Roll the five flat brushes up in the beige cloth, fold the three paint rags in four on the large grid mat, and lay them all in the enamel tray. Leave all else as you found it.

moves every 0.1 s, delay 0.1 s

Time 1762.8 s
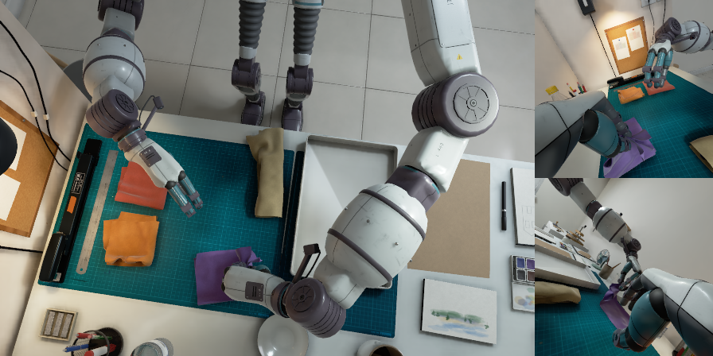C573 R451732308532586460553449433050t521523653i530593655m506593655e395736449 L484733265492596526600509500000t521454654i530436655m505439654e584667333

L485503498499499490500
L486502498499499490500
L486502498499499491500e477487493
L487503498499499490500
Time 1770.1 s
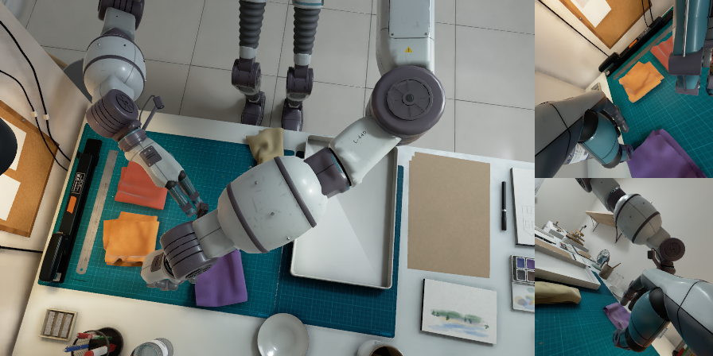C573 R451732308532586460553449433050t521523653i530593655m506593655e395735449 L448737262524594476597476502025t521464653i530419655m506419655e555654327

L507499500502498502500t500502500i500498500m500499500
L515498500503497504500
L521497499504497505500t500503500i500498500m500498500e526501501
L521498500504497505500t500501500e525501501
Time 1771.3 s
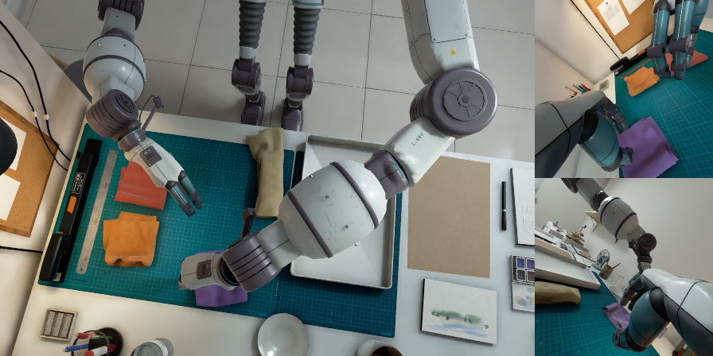C573 R451732308532586460553449433050t521523653i530593655m506593655e395735449 L467737263508599491599493510036t521470653i530414655m505413655e579659330

L516506500503499505500t500502500i500498500m500498500
L516507501503499505500e517508506
L516506501503498505500t500502501i500498500m500498500e517507506
L516507501503499505500e516509507
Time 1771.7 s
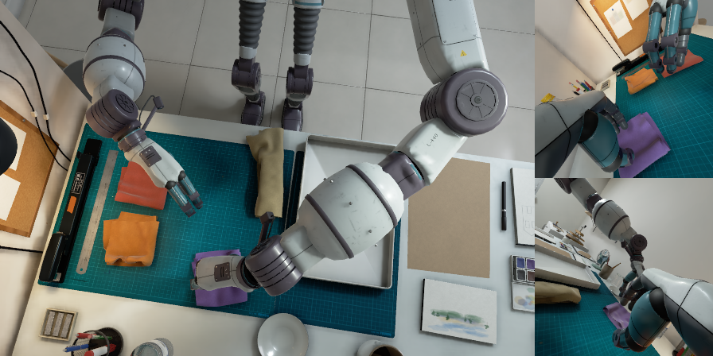C573 R451732308532586460553449433050t521523653i530593655m506593655e395736449 L472739263501600494599499511040t521472653i530412655m505412655e586663333

L516507501503499505500t500502500i500498500
L515506500503499505500i500499500
L509504500
hold
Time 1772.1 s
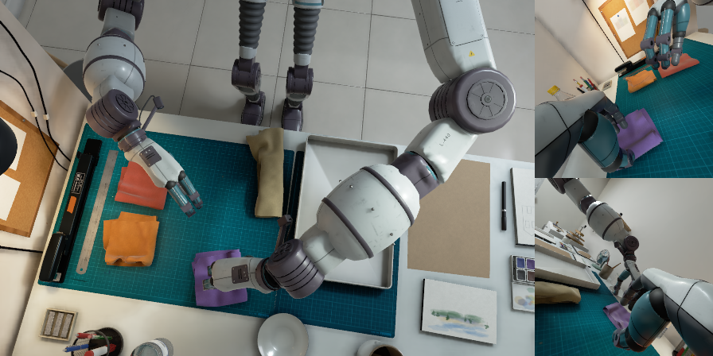C573 R451732308532586460553449433050t521523653i530593655m506593655e395736449 L478741264494600498599506513043t521474653i530410655m505410655e592667336

hold
L499500501500500500500
hold
L501505500
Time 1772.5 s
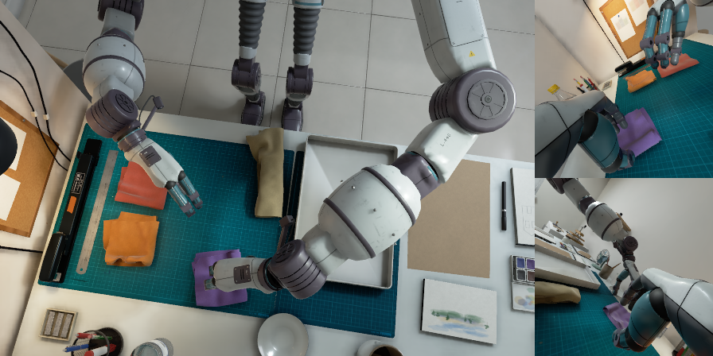C573 R451732308532586460553449433050t521523653i530593655m506593655e395736449 L479742264493600499599507514044t521474653i530410655m505410655e593667336

L501510500t500499500i500501500
L501514500500500499500
L501514500
L501513500
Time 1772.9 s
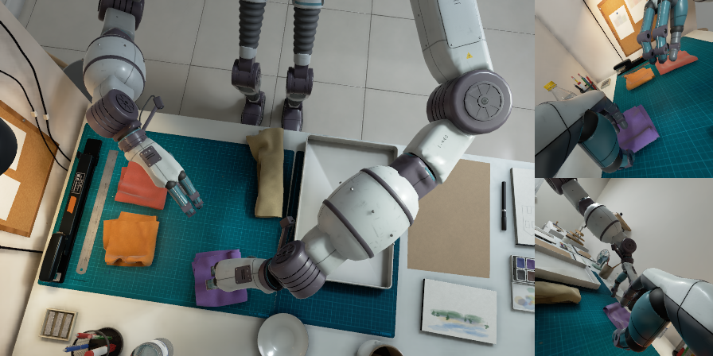C573 R451732308532586460553449433050t521523653i530593655m506593655e395736449 L479745264494600499599506514043t521474653i530410655m505410655e592669336

L501513500500500499500
L500509500
L500507500
L500505500
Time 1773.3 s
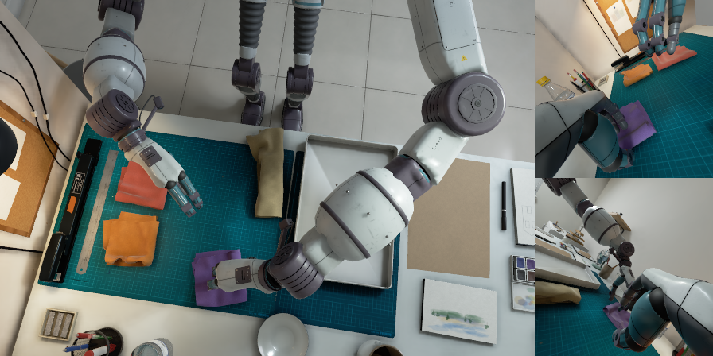C573 R451732308532586460553449433050t521523653i530593655m506593655e395736449 L479750264495600499599505513042t521473653i530411655m505410655e591672337

L500505500
L500505500
L500505500t500498500i500502500m500502500e499499500
L499503500
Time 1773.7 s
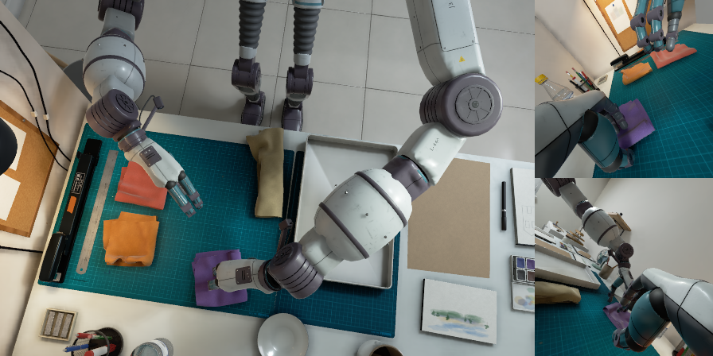C573 R451732308532586460553449433050t521523653i530593655m506593655e395736449 L479753264495600499599505514042t521473653i530411655m505410655e590673337

L498500500t501493499i500505499m500503499
L498500500500500501500t500498500i500503500m500503500
L498500500t500498500i500502500m500502500
L498500500t500494499i500504499m500503499
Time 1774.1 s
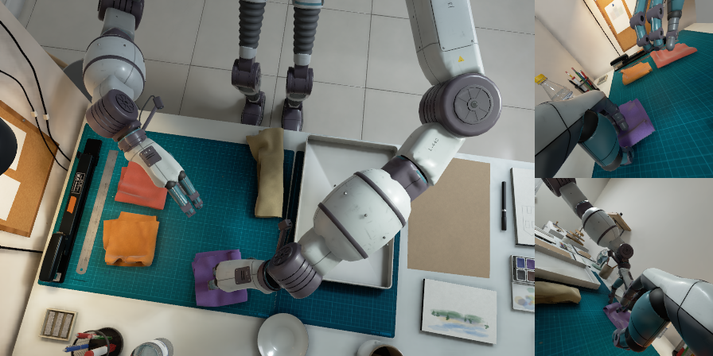C573 R451732308532586460553449433050t521523653i530593655m506593655e395735449 L479753264494600499599506513034t522469653i530415654m505414655e590673337

L497500500t500499500i500502500m500503500
L497500499i500500501m500501500
L497500499500500501500t500497500i500503500m500502500
L498500500t501488498i500508498m500504499
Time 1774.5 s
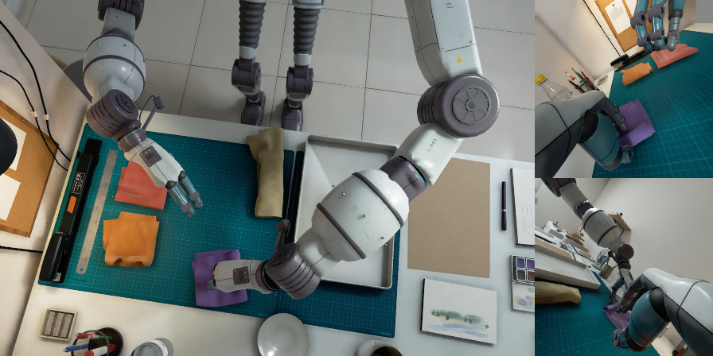C573 R451732308532586460553449433050t521523653i530593655m506593655e395735449 L477753264494600499599506513030t522467653i530416655m506416654e589673337

L499500500t501483496i500512497m500506498
L498499499t501486496m500506498
Lt501491498i500506499m500505499
L498500500i500504499
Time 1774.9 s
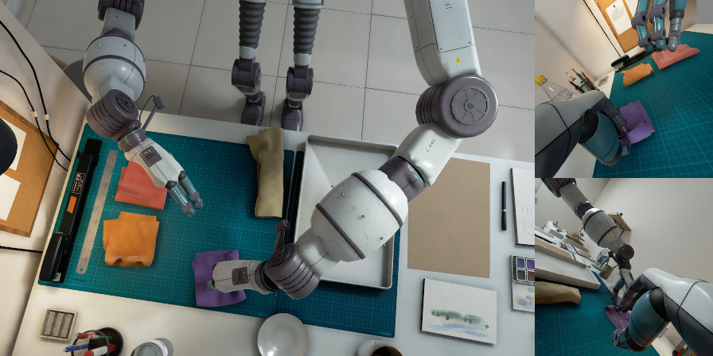C573 R451732308532586460553449433050t521523653i530593655m506593655e395735449 L477753263493600499599507513006t523452649i530428652m506423652e589673337

L498501500t500496499m501503500
L497501500t500495499i500505499m501503500
Lt500494499m500503500
L498501499i499506499m500503500
